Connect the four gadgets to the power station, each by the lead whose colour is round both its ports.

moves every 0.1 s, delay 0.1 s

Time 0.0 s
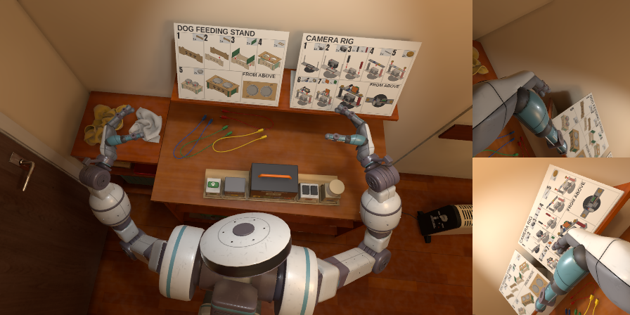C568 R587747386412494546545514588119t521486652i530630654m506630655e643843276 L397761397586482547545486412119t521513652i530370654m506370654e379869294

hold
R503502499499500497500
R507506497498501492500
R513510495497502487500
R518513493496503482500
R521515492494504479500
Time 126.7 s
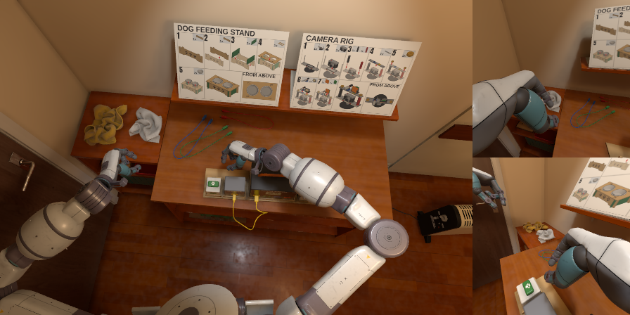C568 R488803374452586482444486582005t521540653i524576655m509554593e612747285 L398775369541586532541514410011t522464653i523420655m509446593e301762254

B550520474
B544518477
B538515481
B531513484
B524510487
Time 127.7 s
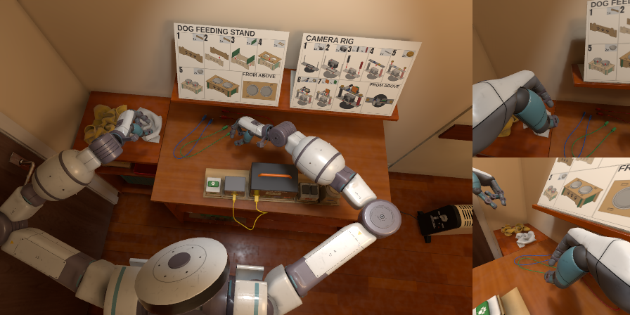C568 R496803397450586486452486587005t521540653i524576655m509554593e611747297 L405776401544586527532514406011t522464653i523420655m509446593e298762296

hold
hold
R501509509499500500500t500498500i500502500 Lt500501500i500499500
R502519516498499500500t500496500i499504500 Lt500502500i500498500
R504533522497499499500
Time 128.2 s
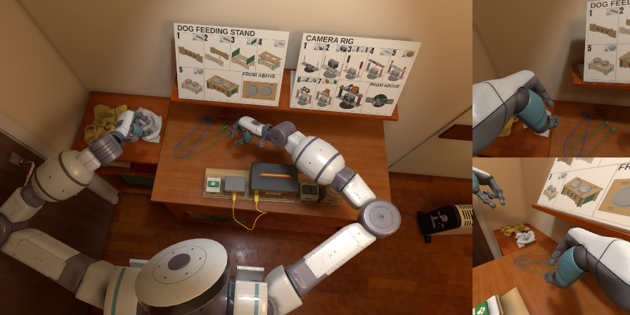C568 R496805399451586486452487587006t521539653i524577655m509554593e610748297 L405775400544586528532514406012t521465653i523419655m509446593e298762296

R506541524497499499500e490519520
R507548523497499499500e489522522
R507549522497499499500i500501500e488526521
R507550521497499499500e488528520
R507547524497499499500e486527520
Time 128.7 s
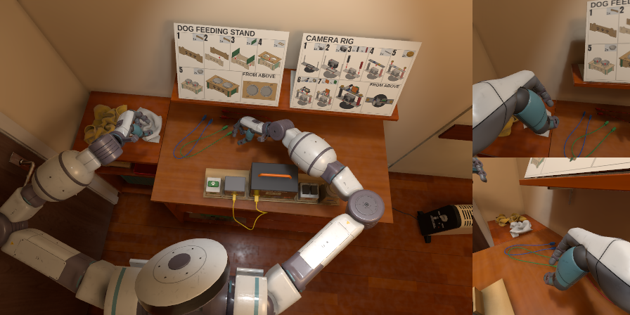C568 R499827410452585479450493586010t521536653i523580655m509554593e605759308 L405775401544586528532514406014t521466653i523418655m509446593e298762296

R506547527497499499500e482528523
R504540534497499499500e477526526
R501527542497499499500e470523531
R497513547498499499500e464516534
R495504543499499499500
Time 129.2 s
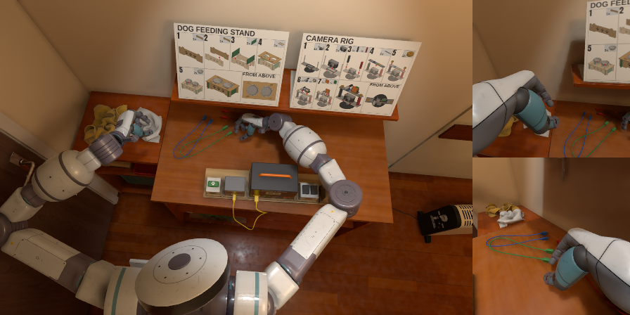C568 R502846426454584473447499585011t521536653i523580655m509554593e595773321 L405775401543586528532514406014t521466653i523418655m509446593e298762296

R496500533
R498500518500501499500
hold
hold
hold
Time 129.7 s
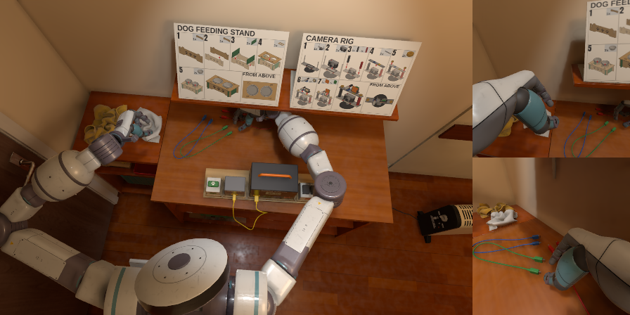C568 R500847438455584472447500585011t521536653i523580655m509554593e583777331 L405775401544586528532514406014t521466653i523418655m509446593e298762296

hold
R491502494500499500500
R483504488
R479509485500499500500
R483512487e501500499
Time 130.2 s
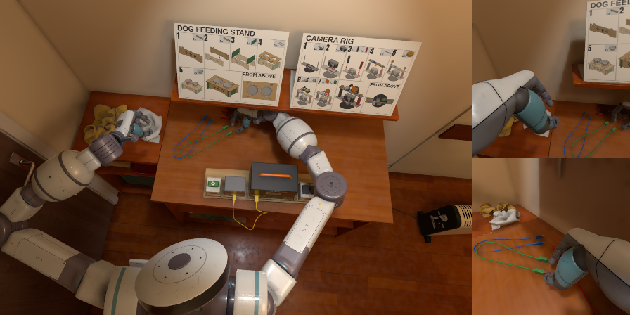C568 R496848435455585471446500584011t521536653i523580655m509554593e584777330 L405775401544586528532514406014t521466653i523418655m509446593e298762296

R490515492e499503501
R496514497e498506502
R500511500e498507502
Re499502501
R500503500
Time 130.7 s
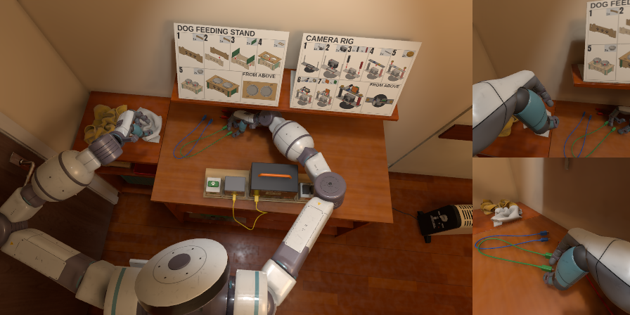C568 R493853432455584471446500584011t523536653i523580655m509554593e584778330 L405775400544586528532514406014t521466653i523418655m509446593e298762296

Rt498499500
hold
Rt497499500
hold
R499502499t498502500i500498500 L502501500
R498502499t498504500i500496500 L506503499502501500500
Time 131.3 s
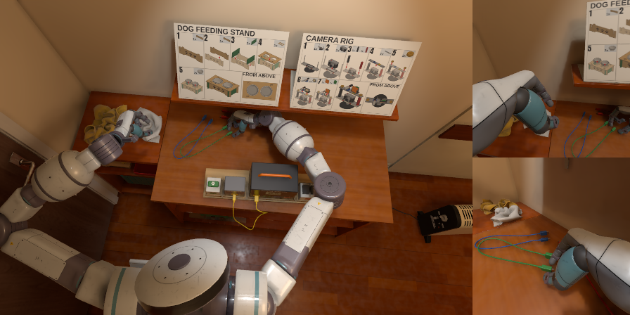C568 R493853432455585471446500584011t523536653i523580655m509554593e584778330 L405775400544586528532514406014t521466653i523418655m509446593e298762296

R497502499 L511505499503503500500
R497502499t499505500i500495500 L515507498504504499500
Rt499505500i500496500 L518508498505504499500
Rt499505500i500495500 L522510497506505498500
Rt499505500i501495500 L524510496507506498500
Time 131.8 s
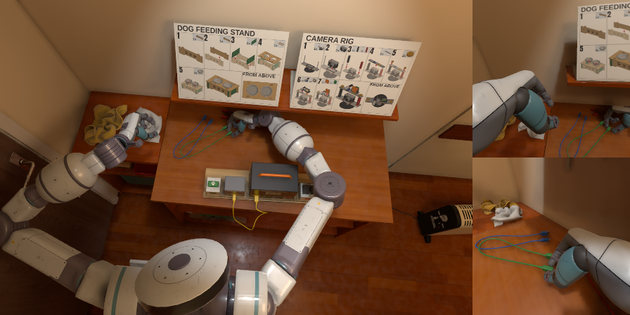C568 R492853432455585471446500584004t522540654i524575655m509554593e584778330 L411778400545584530528519406014t521466653i523418655m509446593e298763297

Rt499506499i501495500 L526511496508506498500
Rt499504499i500499500 L526512496508507498500e502504505
Rt499506498i500496498m500500499 L526512497507507498500
R500500500t499510497i501491497m500500496 L526511497507507498500
R500493500t500514495i502487495 L526512497507506498500
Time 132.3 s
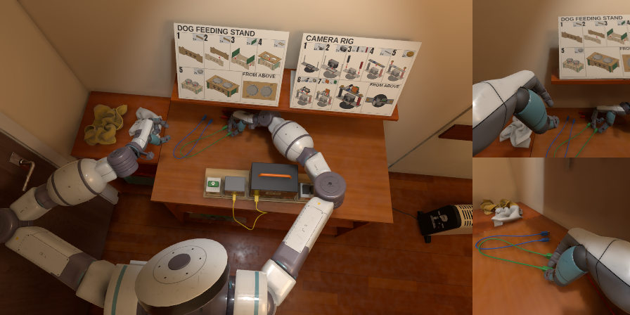C568 R492853431455585471446500584000t523543654i524571655m509554593e584778330 L424783398551578536518531407014t521466653i523418655m509446593e299766300

R498487497t500511496i502488496m500500496 L526512496508507497500
R493484489t501507498i501492498m500500496 L526511496508507497500
R485486477t501505499i501495499m500500496e509483493 L526511495507507497500
R477487466m500500496e511478491 L526511495507507497500
R471489457500499500500i501494498m500500496e511475490 L526511496507507497500
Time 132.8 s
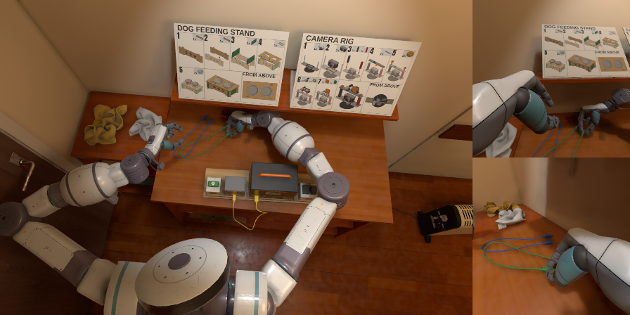C568 R489848427455585471446500584000t521544653i524571655m509554586e586773328 L437788396558571539509542410014t521466653i523418655m509446593e302771305

R469490452t502507498i501493497m500500496e510476491 L525512496507507497500
R468488451499500500500t502509498i501492497e507471492 L526511497507507496500
R470487450498502499500t502510497i502491497m500501497e502462493 L526512496507507496500e509516513
R479482456495505498500t502511497i502489497 L526510497507508496500e509515512
R497477468490511495500t502512496i502488496e498450490 L525511496507508497500
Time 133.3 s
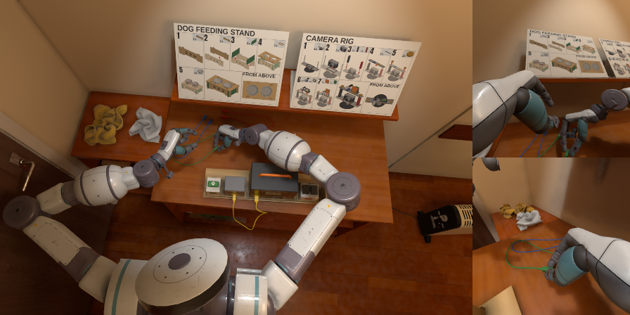C568 R474842404455585471447501585000t522544653i525571655m509555580e590758324 L451794394567563539500553415014t521466653i523418655m509446593e306779312

R514475483485516493500t502512496i502487495e502457486 L525512497507507497500
R524474494483519493500e507473485 L526512498507507496500
R529475499482520493500e511487485 L527512498507508496500
R531475501482520494500e515499485 L526511497507508496500
R531476501482519495500e515506487 L525511497507507496500
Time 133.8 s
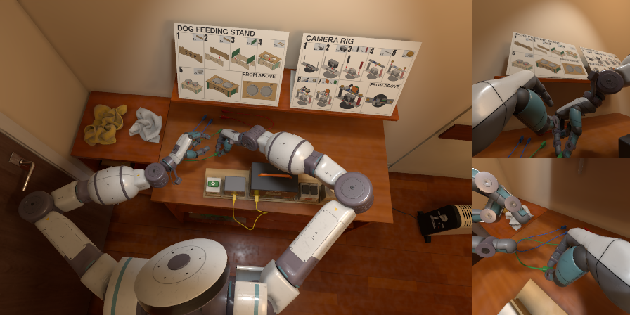C568 R479830394454581464473526593000t522544653i525570654m509555579e592740317 L465799392575555537492563423014t521466653i523418655m509446593e312789318

R531475501482519497500e513502487 L525511497506507496500
R531475501481519498500e510497488 L524511498506507496500
R530476501481519500500e511501488 L521509499506507497500
R529478500482518501500e511504489 L518508498505506497500
R525482500485515501500 L514506499503505497500
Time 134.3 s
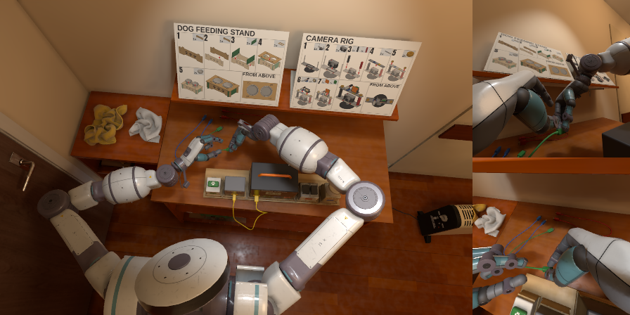C568 R494817394444571457505555584000t522544653i525570654m509555579e599741310 L477804391582547533487571431014t521466653i523418655m509446593e320803322

R518486500489510501500 L511505499502503498500
R508493500t503512496i501488496
R502498500498501500500t503509498i501491498m500501499
Rt502505499i500495499
Rm500500501
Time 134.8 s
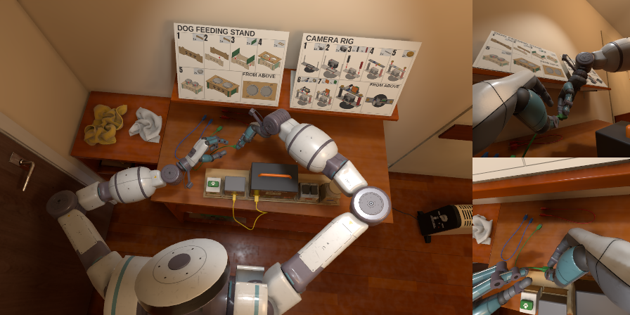C568 R501811394436563456516567572000t523544653i524571655m509556579e602741307 L482806390585544530485574434014t521466653i523418655m509446593e323809323

hold
hold
hold
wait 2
L509502501499497502500
L517505502498494503500
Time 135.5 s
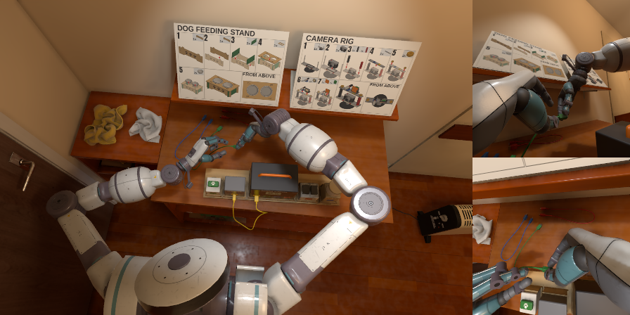C568 R501811394436563456516567572000t523544653i524571655m509556580e602741307 L482806390585544530485574434014t521466653i523418655m509446593e323809323

L523509503498493504500
L522511505498494504500e521496522
L518509505
L512506505
L506504503
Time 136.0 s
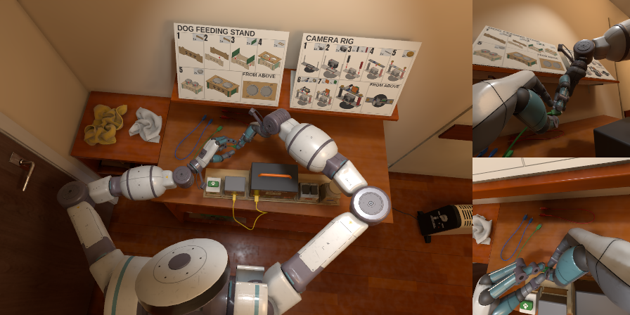C568 R501811394436563456516567572000t523544653i524571655m509556580e602741307 L492811392579549536488571431014t521466653i523418655m509446593e332808332

hold
hold
hold
L501503501t500497500i500505500
L501505503t500495500i500506500
Li501506500
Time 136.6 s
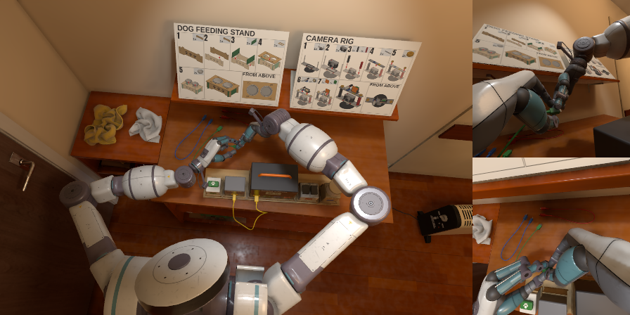C568 R501811394436563456516567572000t523544653i524571655m509556580e602741307 L493812393579549536488571431011t521465653i523420655m509446593e334809333

Lt500496500i501506500
Lt500496500i500501499
Li500500499
Lt500496500
Lt500496500
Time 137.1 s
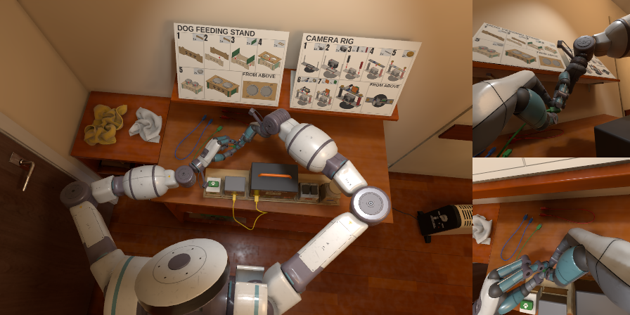C568 R501811394436563456516567572000t523544653i524571655m509556580e602741307 L493812394579549536488571431003t522458653i524424655m509446593e334810333

Lt500496500i500499500
Lt500497499i500503499
Lt501488496i502513496m500500497
Lt502480492i504522492m500501496
Lt502478491i504524491m500501496
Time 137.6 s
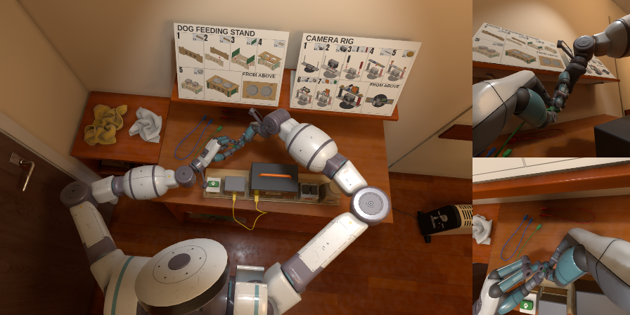C568 R501811394436563456516567572000t523544653i524571655m509556580e602741307 L493812394579549536488571431000t522454653i524425654m509446591e334810333

Lm500500496
Lt503479492m500500496
Rt501504499i501495498m500500501 Lm500500496
Rt500502500i500498500 Lm500500496
Rt500499500i500501500m500500499
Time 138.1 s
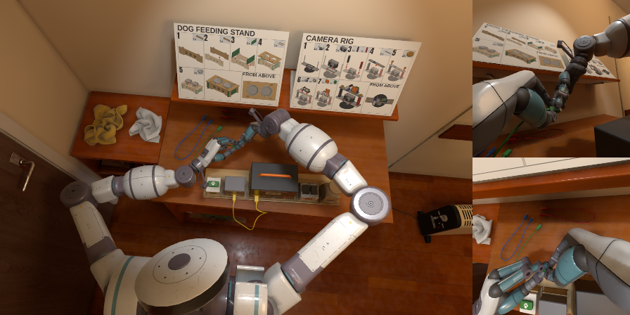C568 R501811394436563456516567572000t523543653i524571655m509556580e602741307 L493812394579549536488571431000t521454652i524426654m509446585e334810333

Rm500500499 Lm500500496
Ri500501500
Rt500499500i500501500
Rt500497500i499503500 Lm500499498
Rt500494500i499507500m500500502
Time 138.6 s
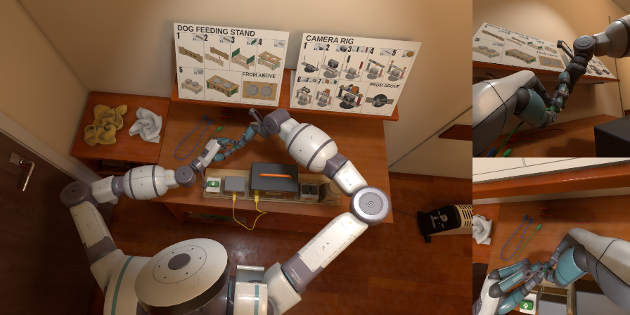C568 R501811394436563456516567572002t523541654i524573655m509556580e602741307 L493812394579549536488571431000t521454652i524426654m509446580e334810333

Rt500492500i499509500m500501505
Rt499490500i499511500m500499508
Rt499490500i499510500m500499504
Rt499494500m500498506
Rm500498505
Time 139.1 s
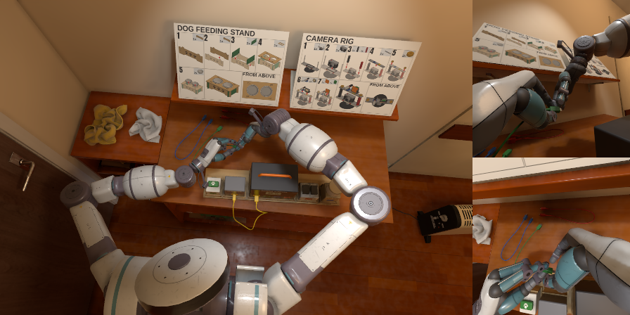C568 R501811394436563456516567572022t522529654i523587655m509555587e602741307 L493812394579549536488571431000t521454652i524426654m509445579e334810333

hold
Rm500501503
hold
hold
hold
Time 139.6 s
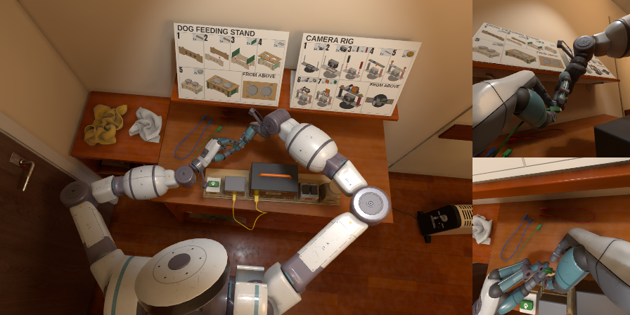C568 R501811394436563456516567572024t521527654i522589655m509554593e602741307 L493812394579549536488571431000t521454652i524426654m509445579e334810333

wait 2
Lt505479492m500499499
R504497502
R509494504
R515490506
R518488507
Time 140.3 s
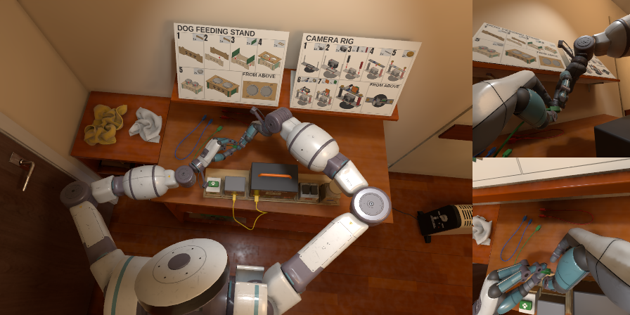C568 R503809395436563456516567572024t521527654i522589655m509554593e602741306 L493812394579549536488571431000t522454652i524426654m509444578e334810333

R521486508
R521486508e503497495
R514490506e502497496
R506495503e500498499
Re500500500 L500499500499499500500
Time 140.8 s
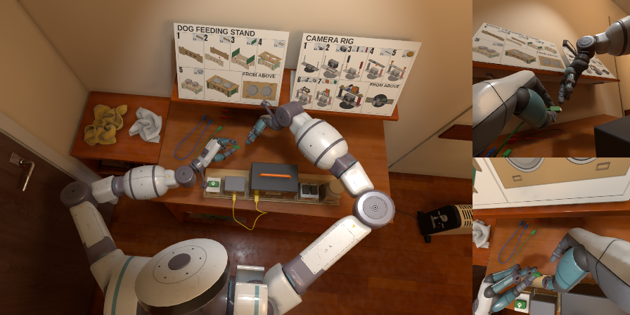C568 R512803398435563456516567572024t521527654i522589655m509554593e604741304 L493812394579549536488571431000t522454652i524426654m509444578e334810333

L499497501
L499493501498498501500
L497489501497497501500
L497484501496496501500
L495481502496495500500e500480507
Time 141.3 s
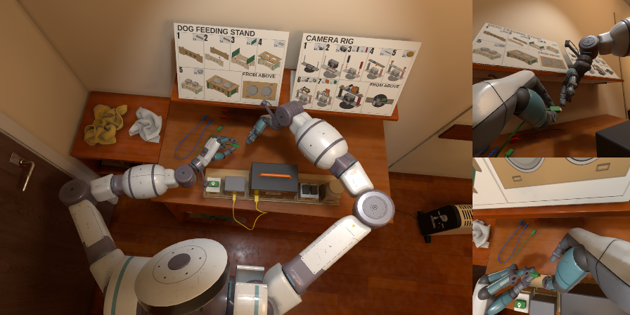C568 R512803398436563456516567572024t521527654i522589655m509554593e604741304 L492809394578551537490569428000t522454652i524426654m509444578e334807334

L494476502495493500500
L493471503493492500500
L492466504492491501500e504469511
L491463504491490500500e504466511
R497501497502495497500 L490459505490489500500e505465511
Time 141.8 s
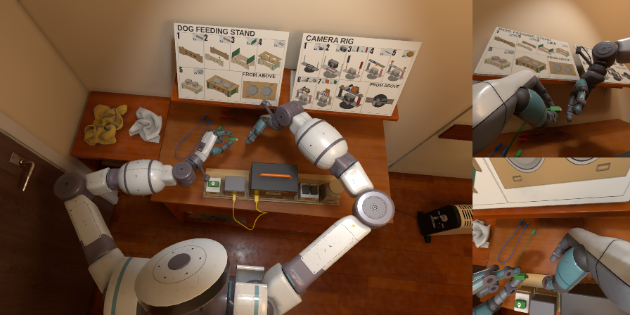C568 R512803398436563456516567572024t521527654i522589655m509554593e604741304 L488795396573555541500560420000t522454652i524426654m509444578e335795338

R494502494504488493500 L490456507489488499500e508463512
R490504490507481488500 L489451509489487499500e511460513
R488505488508477485500e488496513 L488448512488486498500e514459513
R487505486510475483500e488497513 L488446513488485497500e516460512
R487505485511474483500e489493510 L488446514488485496500e517461511
